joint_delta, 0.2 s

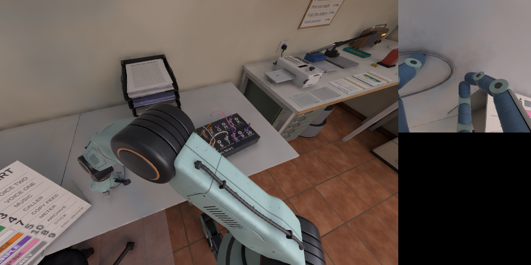R joints -48 41 86 11 31 -90, 351 518 763, 0 35 -94, -62 74 28, 41, tips 0 -69 146, 7 4 147, -8 4 147. Torso joints 150. Base. Camera 54 184 1394, 58 -21 -79, -34 -94 0

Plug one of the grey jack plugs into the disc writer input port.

R497482547527478475481t500529502i499500500m501500500 B500500500
